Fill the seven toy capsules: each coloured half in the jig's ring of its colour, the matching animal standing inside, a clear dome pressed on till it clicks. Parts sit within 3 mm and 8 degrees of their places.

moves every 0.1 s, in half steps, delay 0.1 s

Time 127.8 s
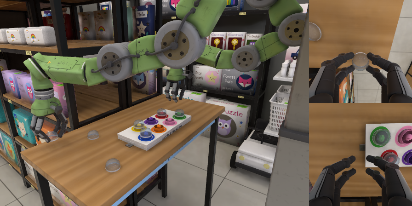C520 R526580497499600501439500421023t518482646i518521647m482520647r482481647e589527450 L406588422495600504439500421029t519522646i518477647m482478647r482522646e481520390

R517498599t500505500i500495500m500495500r500505500 L598470540
R519500589500500497500t500505500i500495500m500495500r500505500 L607492543
R521500575t500505500i500495500m500495500r500505500 L609496545
R516500553t500505500i500495500m500495500r500505500 L609500545
R513498533t500505500i500495500m500494500r500505500 L610500543
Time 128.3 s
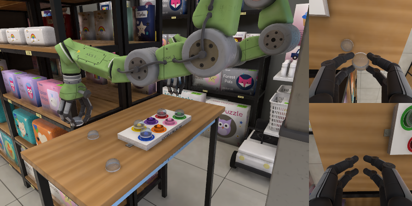C520 R530580521500600499439499421009t518489647i518514647m482513647r482488647e580525463 L429580431494600503439499421029t519522646i518477646m482479646r482522646e499524389

R509498518t500505500i500495500m500494500r500505500 L610500543
R506498508t500504500i500495500m500494500r500505500 L610500543
Ri500495500r500504500 L609500545
Rt500502499i500496498m500496498r500504498 L609500545
Rt500506497i500492496m500491496r500508496 L609500545
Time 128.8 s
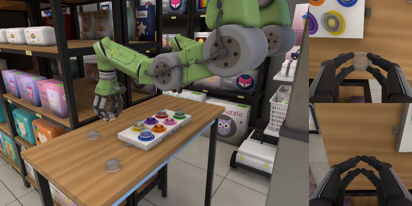C520 R532580527500600500439500421000t518495647i518509647m482507648r482493647e580524466 L458580443494600503439499421029t519522646i518477646m482479646r482522646e516526387

Rt500505498i500494497m500493497r500507497 L609500545
Ri500494498 L610502543
L606504541
L594514536
Rm500494497r500506497 L575524530
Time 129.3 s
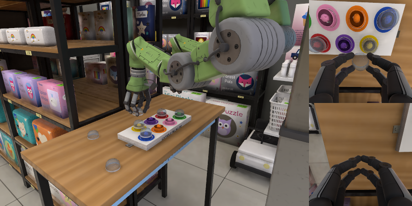C520 R532580527500600500439500421000t518496647i518508647m482506647r482494647e580524466 L486580454494600503439499421029t519522646i518477646m482479646r482522646e526526385

Rt500503498 L548532519
Ri500495497r500505497 L523528510
Rm500495498 L508520501
Ri500495498r500505498 L503510498
Rm500495498
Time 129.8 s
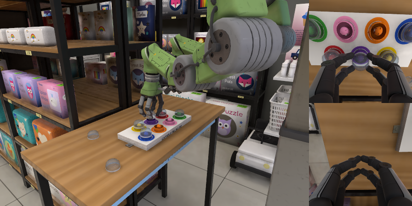C520 R532580527500600500439500421000t518495646i518508646m482506647r482494646e580524466 L497587459495600503439499421029t519522646i518477646m482479646r482522646e528528386

hold
Ri500495498r500505498 L502500499
hold
Rt500503499
Rm500496498
hold
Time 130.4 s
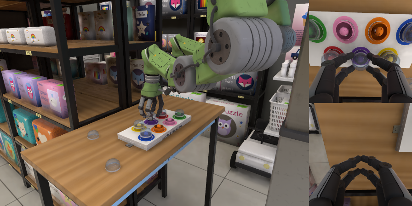C520 R532580527500600500439500421000t518495646i518508646m482506647r482494646e580524466 L497588459495600503439500421029t519522646i518477646m482479646r482522646e528528385

Rt500503498i500496498
hold
Rt500502498r500504498
L500498497
R500498497 L499498496
hold
Rm500496498
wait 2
L500504500
L500508500t500497499i500505499m500504499r500496499
L500508497t500499500i500502500m500501500r500499500
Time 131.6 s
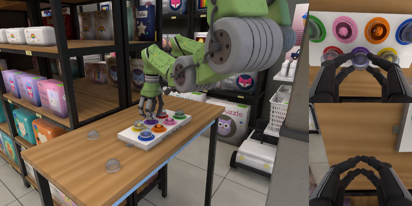C520 R532580527500600500439500421000t518495646i518508646m482506646r482494646e580524466 L497588459495600503439500421029t519522646i518477646m482479646r482522646e528528385

L500506497t500501500i500499500m500499500r500501500
R500498497 Lt500501500i500499500m500499500r500501500
Lt500502500i500498500m500498500r500502500
Lt500503500i500498500m500498500r500502500
L500494497t500506500i500494500m500493500r500506500
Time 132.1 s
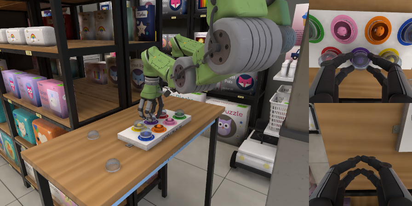C520 R532580527500600500439500421000t518495646i518508646m482506646r482494646e580524466 L496590459495600503439500421032t519524646i518476647m482477646r482524646e528529385

Rm500497498 L499472498t500507500i500494500m500493500r500507500
Rr500503498 L492450496i500495500m500494500
L462450484499500498500i500497500
L431466470m500498500
L410482463499500498500
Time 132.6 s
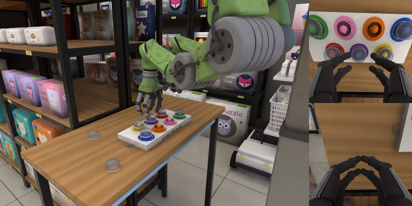C520 R532580527500600500439500421000t518495646i518508646m482507646r482494646e580524466 L493582458496600503439500421046t519531647i518469647m482470647r482531647e527526386

L404494461499500498500
L402498460499500498500
L404498461499500498500
L405498463497500500500
L404498461
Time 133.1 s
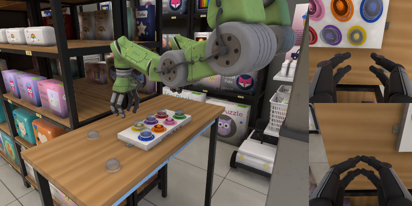C520 R532580527500600500439500421000t518495646i518508646m482507646r482494646e580524466 L468580448498600502439501421047t519532647i518469647m482469647r482531647e518525388

L405500460498500501500
L408504463500500500500
Ri500497499 L421516468499500498500
Rt500502499 L439528474
L461532482498500501500
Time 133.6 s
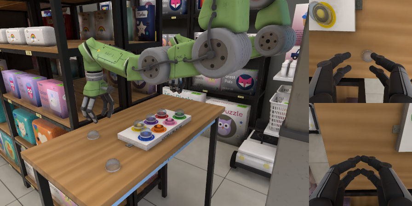C520 R532580527500600500439500421000t518495646i518508646m482507646r482494646e580524466 L444581439500600501439501421047t519532647i518469647m482469647r482531647e505523391

L480526490
L492516496
L499508498
hold
L502502499
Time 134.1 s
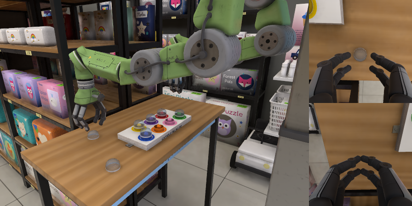C520 R532579527500600500439500421000t518495646i518508646m482507646r482494646e580524466 L438587437500600500439500421047t519532647i518469647m482469647r482531647e501524392

hold
hold
hold
L503530500
L503558500t500497500i500503500m500503500r500497500
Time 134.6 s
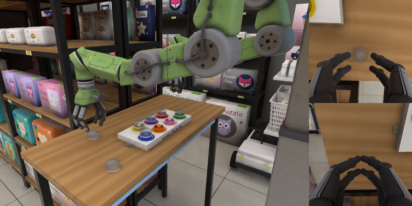C520 R532580527500600500439500421000t518495646i518508646m482507646r482494646e580524466 L438588437500600500439500421047t519532647i518469647m482469647r482531647e501525392

L503554498t500495500i500505500m500505500r500495500
L502532499i500505500
Lt500495500i500505500m500505500r500495500
Rt500503499 Lt500495500i500505500m500505500r500495500
Lt500495500i500505500m500505500r500495500
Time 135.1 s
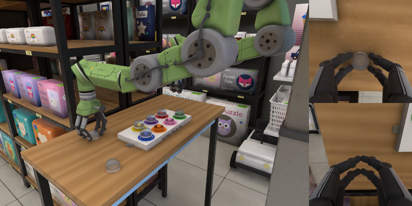C520 R532580527500600500439500421000t518495646i518508646m482507646r482494646e580524466 L438598437500600500439500421035t519526647i518474647m482474646r482526646e501528392

Lt500495500i500505500m500505500r500495500
L502500499t499500500i500501500m500505500r500495500
Lt500498499i500503499m500502499r500498499
Lt500495498i500509497m500507498r500494498
L502496499t500495499i500507498m500505498r500496498
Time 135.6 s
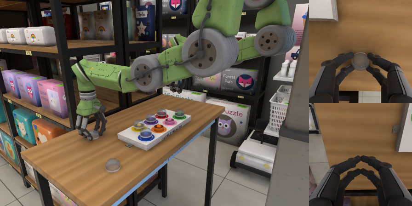C520 R532580527500600500439500421000t518495646i518508646m482507646r482494646e580524466 L438598437500600500439500421030t518523647i518477647m482477647r482522647e501528392

L502472499t500496499i500506499
L504444499i500505499m500504499r500496499
L520422500
L540420499r500495499
L567440501t500495499i500506498m500505499
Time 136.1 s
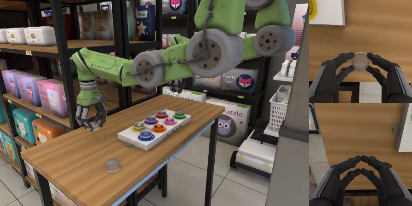C520 R532580527500600500439500421000t518495646i518508646m482507646r482494646e580524466 L441586437499600501439500421029t519523647i518477647m482478646r482522646e502525391

L591468502i500507498r500494499
L603490505
L605498504m500506498
L605500504r500494498
Rt500502499 L605502504
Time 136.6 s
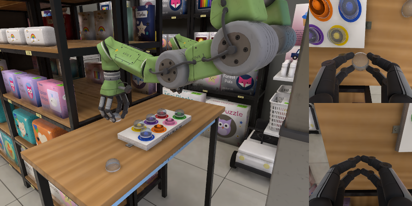C520 R532580527500600500439500421000t518495646i518508646m482507646r482494646e580524466 L464580438499600500439500421028t519522647i518478647m482478646r482522647e518524384

L605502504
L606502503
L606502503
L604504503
L588516502
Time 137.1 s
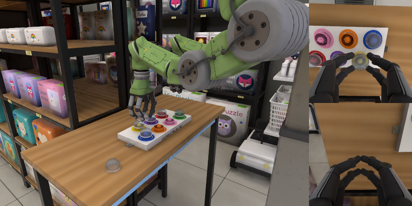C520 R532580527500600500439500421000t518495646i518508646m482507646r482494646e580524466 L492580440499600500439500421028t519522647i518478647m482478646r482522646e531524374

L570528501
L546532500
L522528498t500497499i500505499m500503500r500496499
Rm500496499r500504499 L507520499
L502510499m500504499
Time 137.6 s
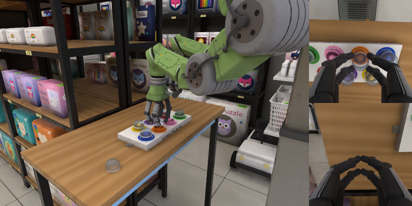C520 R532580527500600500439500421000t518495646i518508646m482507646r482494646e579524466 L504587440500600500439500421028t519522647i518478647m482478646r482522646e534525369

L502504499
hold
Ri500496498
hold
L500500497
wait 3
L502504499
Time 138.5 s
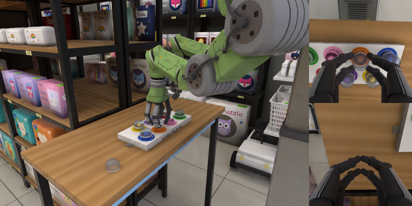C520 R532580527500600500439500421000t518495646i518507646m482507646r482494646e580524466 L504588440500600500439500421029t519522647i518477647m482478646r482522646e535526369

L500508500i500504499m500503499r500497499
L499508498t500499500i500501500m500501500r500499500
Ri500497499 L499504498t500501500i500499500m500499500r500501500
L502502499t500502500i500499500m500499500r500501500
Lt500502500i500498500m500498500r500502500
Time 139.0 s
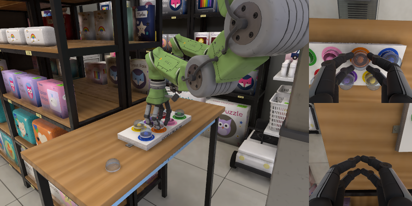C520 R532580527500600500439500421000t518495646i518508646m482507646r482494646e580524466 L504589440500600500439500421031t519523647i518476647m482477647r482523647e534526369

Lt500503500i500497500m500497500r500503500
L500494497t500505500i500494500m500494500r500506500
Rr500503498 L499472498t500507500i500493500m500493500r500507500
L492450496499500498500
L456450486495500494500
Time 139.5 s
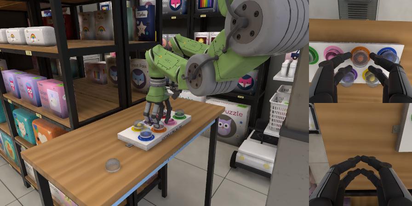C520 R532580527500600500439500421000t518495646i518508646m482507646r482494646e580524466 L504586440500600500439500421044t519530647i518470647m482471647r482529647e534526369

L416466474491500489500
Rm500497498 L394482466490500487500
L391494461491500489500
L395498453492500493500
L398498445
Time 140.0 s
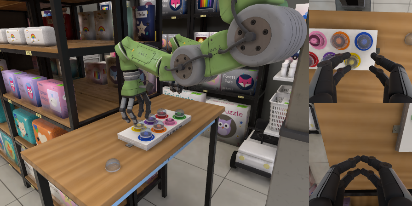C520 R532580527500600500439500421000t518495646i518508646m482506646r482493646e579524466 L481580433510599493439501421047t519532647i518468647m482469647r482531647e527521378

L409500432501500504500
L417500420505500509500
L427500410507500512500
L437502407510500515500
L452516416508500514500
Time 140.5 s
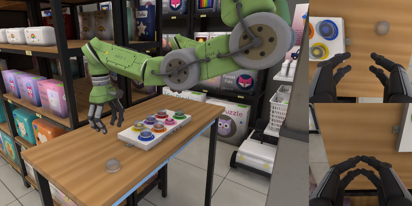C520 R532579527500600500439500421000t518495646i518508646m482506646r482493645e580524466 L457580411504600498439501421047t519532647i518468647m482469647r482531647e521524375

L466530430505500509500
L479534453
L490530475
Rt500503499 L496520488
L499510496
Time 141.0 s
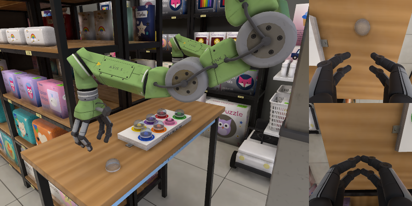C520 R532580527500600500439500421000t518495646i518508646m482506646r482493645e580524466 L451587400501600500439501421047t519532647i518468647m482469647r482531647e522529372

hold
hold
hold
B496500500
B484500500
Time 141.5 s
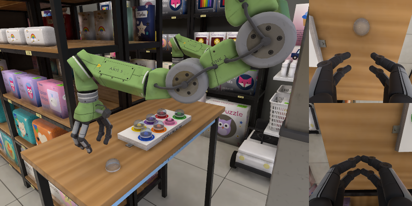C520 R532580527500600500439500421000t518495646i518508646m482506646r482493645e580524466 L451588400500600500439500421047t519532647i518468647m482469647r482531647e522529372

B468500500
Rt500502499 B457500500
B455500500
B464500500
Rr500504499 B480500500
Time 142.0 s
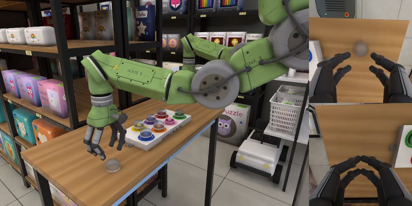C520 R549578513499600501439500421000t518495646i518508646m482506646r482493645e595524453 L468586386500600501439500421047t519532647i518468647m482469647r482531647e539529360

hold
hold
hold
hold
hold
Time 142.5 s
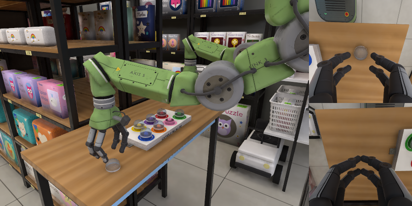C520 R547581515501600500439500421000t518495646i518508646m482507646r482494646e596524454 L466588388501600500439500421047t519532647i518468647m482469647r482531647e538529359

hold
hold
hold
hold
hold
